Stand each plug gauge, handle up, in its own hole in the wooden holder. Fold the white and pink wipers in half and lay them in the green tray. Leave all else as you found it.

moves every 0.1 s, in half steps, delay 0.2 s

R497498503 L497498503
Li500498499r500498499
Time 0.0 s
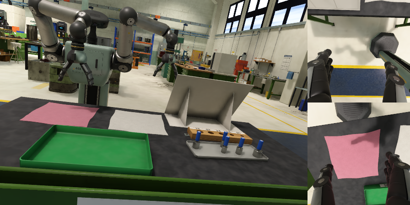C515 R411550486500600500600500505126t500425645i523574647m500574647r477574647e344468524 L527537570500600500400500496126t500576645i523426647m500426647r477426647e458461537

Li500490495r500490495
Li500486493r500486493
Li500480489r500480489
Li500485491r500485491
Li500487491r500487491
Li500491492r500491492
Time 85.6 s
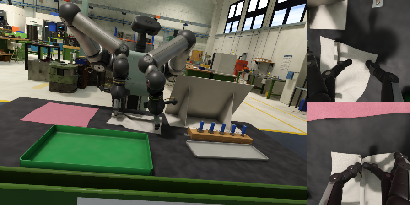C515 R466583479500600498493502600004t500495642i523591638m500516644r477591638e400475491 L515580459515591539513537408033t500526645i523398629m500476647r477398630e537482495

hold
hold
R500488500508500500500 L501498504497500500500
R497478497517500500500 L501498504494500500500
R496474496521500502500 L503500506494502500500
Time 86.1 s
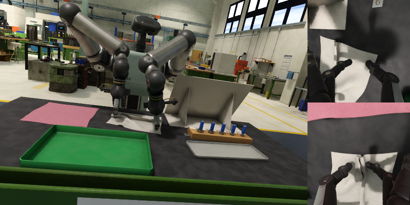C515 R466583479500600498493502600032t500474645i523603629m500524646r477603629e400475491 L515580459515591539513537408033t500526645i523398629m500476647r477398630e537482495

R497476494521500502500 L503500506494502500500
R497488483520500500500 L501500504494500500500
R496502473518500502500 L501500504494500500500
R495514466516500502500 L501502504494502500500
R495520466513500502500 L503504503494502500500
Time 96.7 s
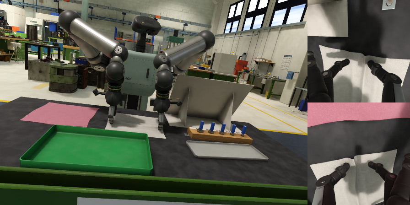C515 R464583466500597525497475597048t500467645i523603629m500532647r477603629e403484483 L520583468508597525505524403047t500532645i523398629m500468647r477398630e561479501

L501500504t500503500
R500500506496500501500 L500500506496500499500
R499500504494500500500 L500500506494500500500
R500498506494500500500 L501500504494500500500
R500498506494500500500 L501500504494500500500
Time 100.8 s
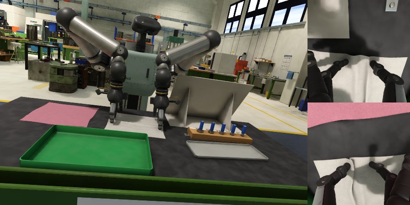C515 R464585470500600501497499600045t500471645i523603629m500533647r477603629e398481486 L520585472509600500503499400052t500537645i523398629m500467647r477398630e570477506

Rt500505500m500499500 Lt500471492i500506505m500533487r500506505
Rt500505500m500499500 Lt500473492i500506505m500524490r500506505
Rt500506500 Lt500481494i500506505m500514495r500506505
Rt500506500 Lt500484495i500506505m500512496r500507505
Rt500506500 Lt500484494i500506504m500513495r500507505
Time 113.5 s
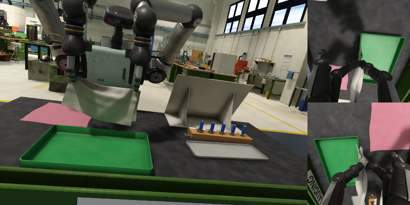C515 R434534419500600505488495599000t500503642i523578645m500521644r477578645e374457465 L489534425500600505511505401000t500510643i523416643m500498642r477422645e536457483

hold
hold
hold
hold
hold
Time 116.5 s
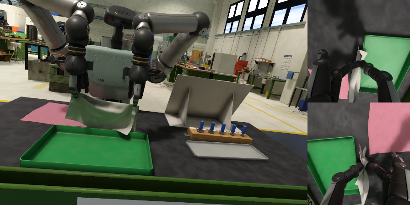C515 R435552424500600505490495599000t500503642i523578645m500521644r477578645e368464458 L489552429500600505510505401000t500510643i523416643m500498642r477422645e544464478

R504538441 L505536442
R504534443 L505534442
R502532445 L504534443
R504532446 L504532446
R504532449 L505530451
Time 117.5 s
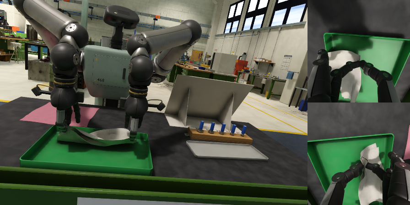C515 R438573395499600505490494599000t500503642i523578645m500521644r477578645e383476442 L492573400500600505509505401000t500510643i523416643m500498642r477422645e533477459

R502524462e523538475 L501524463
R502522465e524540476 L502522465e475534471
R503520466 L503520466e481540471
R502520470 L505520470i500495497m500522486
R502510479t500507494i500506497m500478492r500506497 L502512479t500489494m500513493r500494497
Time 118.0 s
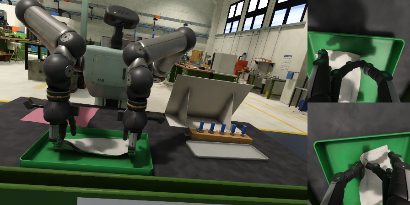C515 R439580384499600505490495599000t500503642i523578645m500521644r477578645e389486436 L493580389500600505509505401000t500510643i523416643m500498642r477422645e528485452

R502502490t500487501i500514492m500491499r500514492 L500502489500500500500t500504500i500490493m500494502r500484491
R500498497t500477502i500519489m500502502r500519489 Lt500514502i500487491m500479505r500482489
Rt500477502i500518488m500505502r500518488 Lt500515502m500478505
Rt500477502i500513490m500508503r500513490 Li500490492r500489492
R499494501t500487501m500504501 L499496501i500494495m500492501r500492494
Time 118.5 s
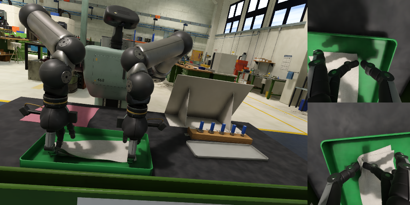C515 R439583379499600505490495599010t500490643i523593637m500518645r477593637e393489434 L494582384500600505509505401010t500516644i523408638m500488645r477407637e525490448

R499478499 L500478497
R500456497t500498500i500503498r500503498 L500456497i500496497r500498498
R501432504 L500430506
R498416518i500504496r500504496 L498416518i500496497
R492416547500502500500i500502498r500502498 L494416542i500496496
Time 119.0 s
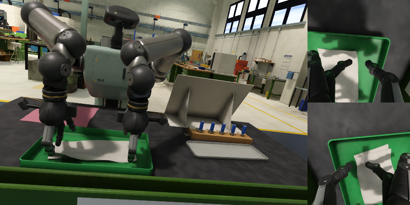C515 R439576378499600505490495599032t500474645i523600632m500524647r477600632e394487435 L494576383500600505509505401032t500525645i523402633m500476647r477398630e523488449

R485428573503502500500i500502498r500502498 L489428569503502500500
R479450593503502500500 L485448587i500497497e535458542
R476468601503504500500e433462537 L484466596503502500500e538456547
R473476607506504500500e433462543 L484476602506504500500e539462546
R474478609506504500500e436472540 L483478603506504500500e538474539
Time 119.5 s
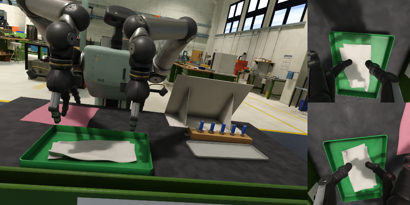C515 R436558395500600506492494600032t500474645i523603629m500524647r477603629e385475443 L491558399500600506508506401032t500526645i523401632m500476647r477398629e528475459

R477480606506504500500e437486533 L482480599504504501500i500496496e538484533
R476482599e443492530 L483482592504504501500e529480536
R481486578504502501500e457494525 L488486571e514476534
R486490555e474492522 L492488552503502500500e507484524
R494494528503502500500e491492514 L495494527e503496509
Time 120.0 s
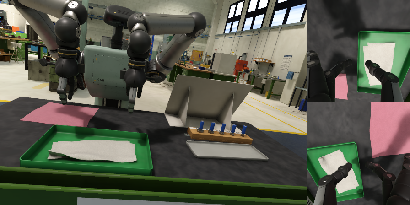C515 R428553422499600509495491600032t500474645i523603629m500524647r477603629e365468454 L486553425500600509505509401032t500526645i523400632m500476647r477398629e539467471

L500498508503500500500
hold
hold
hold
hold
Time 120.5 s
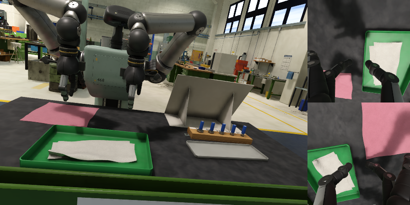C515 R427552427499599510496490599032t500474645i523603629m500524647r477603629e362466458 L486552430500599510504510401032t500526645i523400632m500476647r477398629e540465475

R501498504
R503498503 L500498503
hold
hold
R500498503
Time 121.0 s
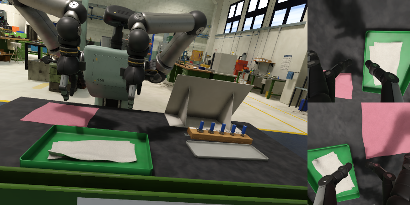C515 R427552428499599510496490599032t500474645i523603629m500524647r477603629e362466458 L485552430500599511504511401032t500526645i523400632m500476647r477398629e540465475

hold
B498498500
L500500503 B492491500
B484482500
B475472500
B468465500
B462459500
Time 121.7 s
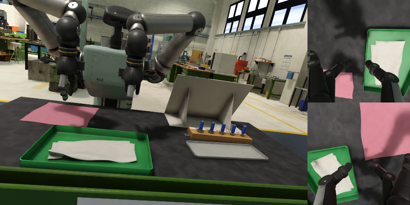C515 R425552430499599511496489599032t500474645i523603629m500524647r477603629e358466461 L483552432499599511504511401032t500526645i523400632m500476647r477398629e537465478

B459455500
B458454500
B458454500
B461457500
B465461500
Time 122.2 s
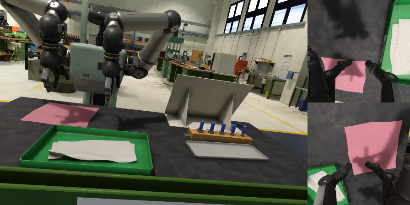C515 R399551448499599510496490599032t500474645i523603629m500524647r477603629e333466478 L457552451500599510504510401032t500526645i523400632m500476647r477398629e512465496

B471468500
B478476500
B486485500
hold
hold
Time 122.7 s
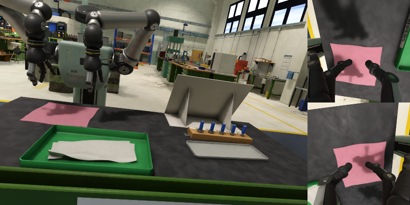C515 R377551464500599510496490599032t500474645i523603629m500524647r477603629e312466494 L435551466500599510504510401032t500526645i523400632m500476647r477398629e491465511

hold
L500498503
hold
hold
hold
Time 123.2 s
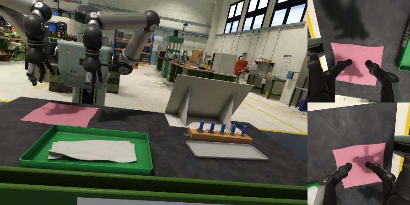C515 R377552464499599510496490599032t500474645i523603629m500524647r477603629e311466495 L435552467500599511504511401032t500526645i523400632m500476647r477398629e489465512

hold
R501502501 L501504501
R500520503503500500500 L499520504503500500500
R499542501508498500500 L494542506508498500500
R499568499514498500500 L493568504514498500500
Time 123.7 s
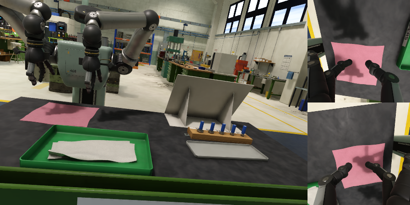C515 R376552465499599510496490599032t500474645i523603629m500524647r477603629e311466495 L434552467500599511504511401032t500526645i523400632m500476647r477398629e489465512

R499588499517498500500 L493588504518498502500
R499594499518496502500 L491594506517498503500
R499588501517496500500e520544455 L493588507513496502500e489550452
R499570504 L496570507508498500500e489538466
R500548506501500499500 L497548506e493528476
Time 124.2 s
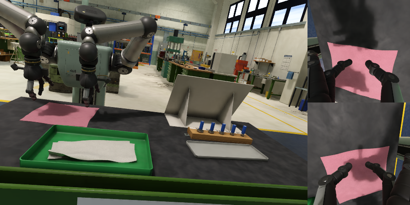C515 R376571464498597523494477597032t500474645i523603629m500524647r477603629e314476484 L432571468499597524506524403032t500526645i523400632m500476647r477398629e488475500

R500530506 L499530504
R500518503500500500500 L500518503
L500510503
R500502500
hold
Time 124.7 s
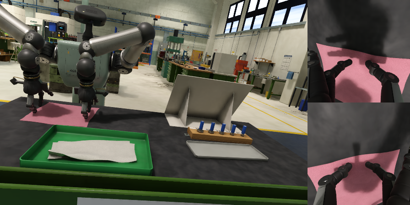C515 R376584465498596527493472596032t500475645i523603629m500524647r477603629e315483478 L431584469498596527507527404031t500525645i523400632m500476647r477398629e487482494

Lt500502501
hold
R500504503t500498501 Lt500503501
L501504504
Rt500497502
R501504504
Rt500496502 Lt500504502
hold
Rt500495502
R500504508 L501504510t500505502
R498502516t500494502 L501504516
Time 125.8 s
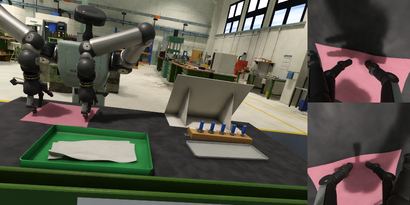C515 R376584464498596527494473596030t500476644i523603629m500524647r477603629e315483478 L431584469498596526507526404031t500524645i523400632m500476647r477398629e487482494

R498502521 L500504523
R498504524 L500506525t500503501
R500506525 L500508528
R500506528t500502500 L501508530t500497500
R498504524t500505500 L501504527t500493499
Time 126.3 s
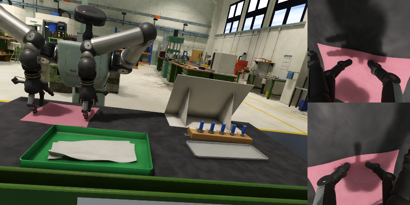C515 R376583467498597526494474596038t500468646i523603629m500524647r477603629e314482479 L431583471498597525507525403039t500532646i523400632m500476647r477398629e489481496

R498500518t500507499 L501500521t500490499
R500498511t500508499 Lt500489499
Rt500507499 Lt500493499
R499498501t500505499 Lt500498499
Rt500503499
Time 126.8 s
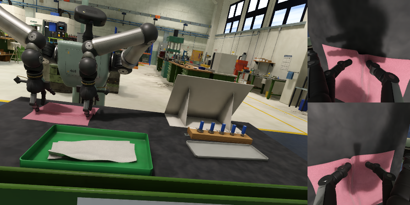C515 R376583471498596527493473596033t500473646i523603629m500524647r477603629e313482480 L431583475498596527506527404032t500526646i523400632m500476647r477398629e490482496

Rt500500499
Rt500499500 Lt500501500
Rt500498500
R500500500 L500500500
hold
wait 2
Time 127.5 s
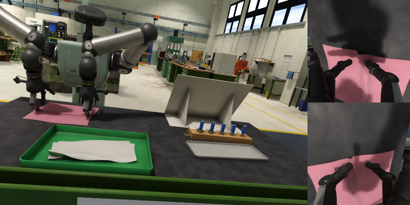C515 R375583470498596528493472596031t500475645i523603629m500524647r477603629e313482480 L431583475498596527506527404031t500525645i523400632m500476647r477398629e490482496

R500498503497500500500t500498500m500502500 L500498503497500500500
R501500504494500500500t500495500m500505500 L500500503494500500500
R501500504494500500500t500493500m500507500 L500500503494500500500
R499500504494500500500t500494500m500506500 L500500503494500500500
R500500503494500500500 L500500503494500500500
R500500503494500500500 L500500503494500500500
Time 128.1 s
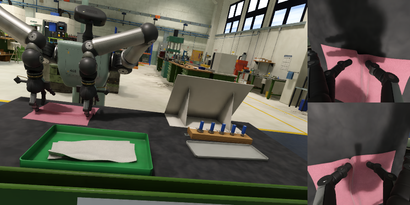C515 R375583470498597525493475597039t500471645i523603629m500528647r477603629e312482480 L431583475498597525506525403031t500525645i523400632m500476647r477398629e491482497

R501500504494500500500t500498500 L501500501494500500500
R501500504493500498500 L501500501494500500500
R500500503493500498500t500499500 L500498503494500500500
R499500504494500500500 L499498501494500500500
R499500504494500500500 L499500501494500500500
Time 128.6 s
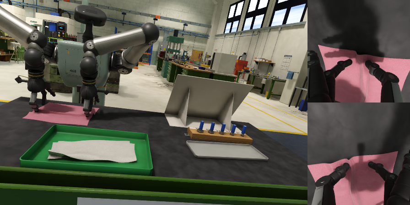C515 R375584471499598519493481598046t500467645i523603629m500531647r477603629e311482481 L431584475498598520506520402031t500525645i523400632m500476647r477398629e492481497

R501498504494500500500 L500500503494500500500
R501498504494500500500 L500500503493500498500
R500500503494500500500 L500500503493500498500
R499500504494500500500 L500500503494500500500
R500500503494500500500 L500500503494500500500
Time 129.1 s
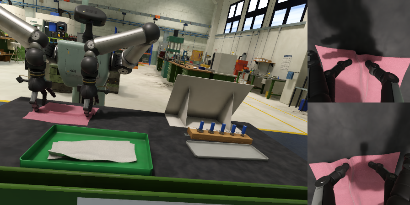C515 R375584471499599514493486599047t500467645i523603629m500531647r477603629e310481481 L431584475499599514507514401031t500525645i523400632m500476647r477398629e493481498

R500500503494500500500 L500500503494500500500
R500500506494500500500 L501500501494500500500
R501500504494500500500 L500500503494500500500
R500500503494500500500 L500500503494500500500
R500500503494500500500 L500500503494500500500
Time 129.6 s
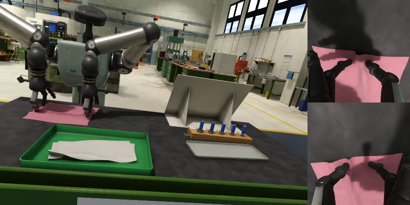C515 R375584471499600509493491599047t500467645i523603629m500531647r477603629e309481482 L431584475499600509507509401031t500525645i523400632m500476647r477398629e493480499

R500500503494500500500 L500500503494500500500
R500500506494500500500 L500500503494500500500e497494503
R500500506493500498500 L501500501494500500500
L501500501494500500500
R500500503494500500500 L500500503494500500500
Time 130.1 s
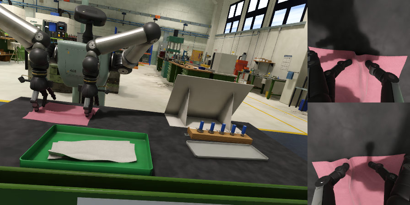C515 R375585472499600504493496600047t500467645i523603629m500531647r477603629e309480483 L431584475499600504507504400031t500525645i523400632m500476647r477398629e494479500

R500502503 L500500503
R500506503e506498500
R499506501 L500502500
R499506501
hold
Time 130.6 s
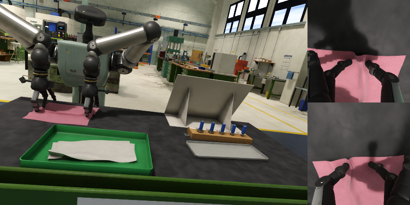C515 R375585472500600500493500600047t500467645i523603629m500531647r477603629e309480483 L431585475499600500507500400031t500525645i523400632m500476647r477398629e494479500

Rt500501500m500499500 L500500503t500498500i500497498m500502500
Rt500505500m500495500 Lt500495500m500505500
hold
Lt500495500m500505500
Rt500505500m500500501 Lt500495500m500506500
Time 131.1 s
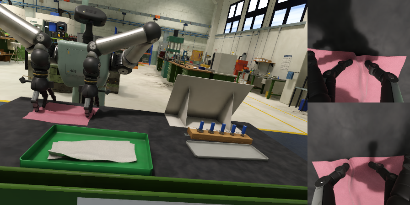C515 R375585472500600500493500600046t500468645i523603629m500532646r477603629e309480483 L431585475499600500507500400027t500523645i523398630m500478647r477398629e494479500

Rt500505500 Lt500495500
Lt500495500m500506500
Rt500505500 Lt500495500m500506500
Rt500505500 Lt500495500m500506500
Lt500495500m500507499
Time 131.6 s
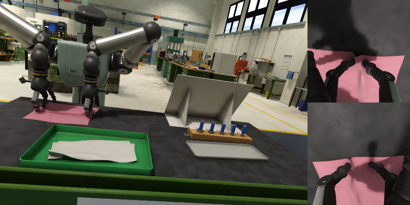C515 R375585472500600500493500600042t500472645i523603629m500532647r477603629e309480483 L431585475499600500507500400014t500517645i523398629m500485647r477398629e494479500

Rt500505500 Lt500495500m500507499
Rt500504500 Lt500495500m500508499
Rt500504500 Lt500494500m500507499
Rt500504500 Lt500494500m500502499
Rt500504500 Lt500494500
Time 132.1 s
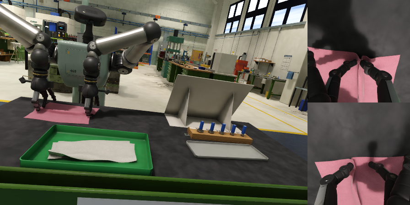C515 R375585472500600500493500600036t500478645i523603629m500532647r477603629e309480483 L431585475499600500507500400004t500511645i523398629m500490648r477398629e494479500

Rt500504500
Rt500504500 Lt500490495i500502502m500517493r500502502
Rt500505500 Lt500483490i500506505m500530484r500506505
Rt500505500 Lt500476485m500539475
Rt500505500 Li500506505r500506505
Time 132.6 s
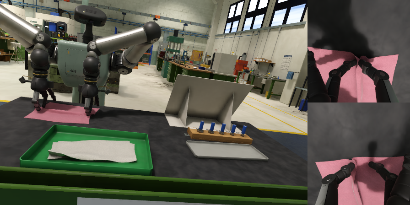C515 R375585472500600500493500600033t500481645i523603629m500532647r477603629e309480483 L431585475499600500507500400000t500507646i523398630m500490648r477398630e494479500

Rt500506500m500499500 Lt500477486i500506505r500506505
Rm500499500 Li500506505r500507505
Rt500507499m500499500 Li500507505r500507505
Rt500508499m500499500 Lr500507504
Rm500499500 Lr500507504
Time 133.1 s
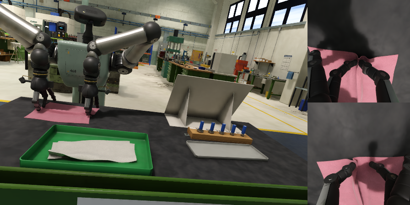C515 R375585472500600499493501600032t500484646i523603629m500533647r477603629e309480483 L431585475499600500507500400000t500508645i523407637m500490647r477408638e494479500

Rt500508499 Li500503501r500506504
Rt500508499m500499500 Li500503502r500506503
Rt500509499 Li500504502
Li500505503r500502501
Rt500510498 Li500503501r500503501
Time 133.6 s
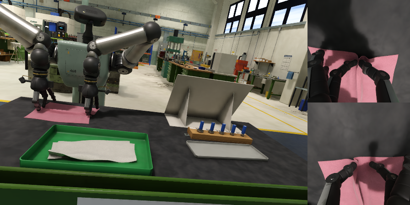C515 R375585471500600499494501600030t500486647i523603629m500534647r477603629e309480483 L431585475499600500507500400000t500508645i523413641m500491647r477417643e494479500

Rt500511498 Li500503501r500503501
Rt500509498m500499500 Li500502501
Rt500514494i500497502m500485497r500497502 Li500504502r500502501
Rt500523488i500494505m500471491r500494505
Rt500528483i500494505m500462484r500494505
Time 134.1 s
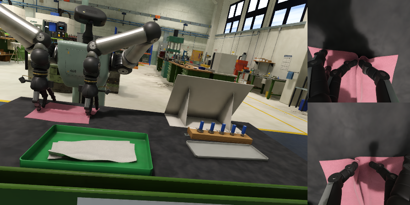C515 R375585471500600498494502600025t500490647i523603629m500533647r477603629e309479483 L431585475499600500507500400000t500508645i523418644m500491647r477422645e494479500

Rt500523486i500494505m500471487r500494505
Rt500520488i500494505r500494505 Li500501500
Ri500493505r500493505
Ri500493504m500474489r500493504 Li500501500
Ri500493504r500493504
